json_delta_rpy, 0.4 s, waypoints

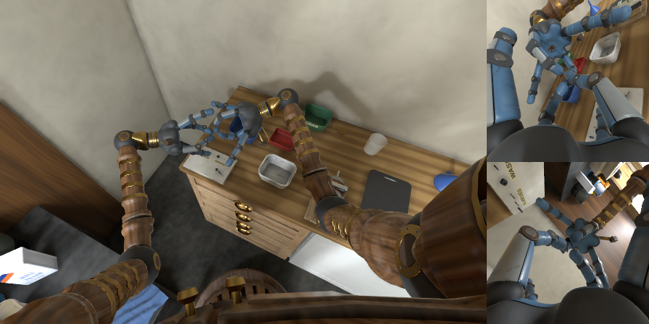R 670 -42 203, -2 93 -37, 0 37 93, 15, tips 0 -17 163, 146 0 158, 0 17 163, -145 0 158. L 669 -12 200, 2 -99 -17, -100 -2 0, 7, tips 0 14 179, 120 0 175, 0 -13 179, -120 0 175. Base. Head -13 58. Camera 104 -16 910, 51 -12 -85, -22 -98 0

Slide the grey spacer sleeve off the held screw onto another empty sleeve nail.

{"right": {"position": {"x": -0.8, "y": 8.4, "z": -2.9}, "rotation": {"roll": 0.0, "pitch": -0.1, "yaw": -0.1}, "thumb": {"thumb_x": 0.0, "thumb_y": -0.2, "thumb_z": 0.2}, "index": {"index_x": 0.3, "index_y": 0.0, "index_z": -0.4}, "middle": {"middle_x": 0.0, "middle_y": -0.1, "middle_z": 0.0}, "ring": {"ring_x": -0.7, "ring_y": 0.0, "ring_z": -0.2}}, "left": {"position": {"x": -0.1, "y": 0.1, "z": -0.3}, "grip": 0.00, "thumb": {"thumb_x": 0.0, "thumb_y": -5.8, "thumb_z": -3.0}, "index": {"index_x": -0.4, "index_y": 0.0, "index_z": 0.2}, "middle": {"middle_x": 0.0, "middle_y": 8.7, "middle_z": -4.7}, "ring": {"ring_x": 0.4, "ring_y": 0.0, "ring_z": 0.2}}, "head": {"pan": 0.1, "tilt": -0.1}}
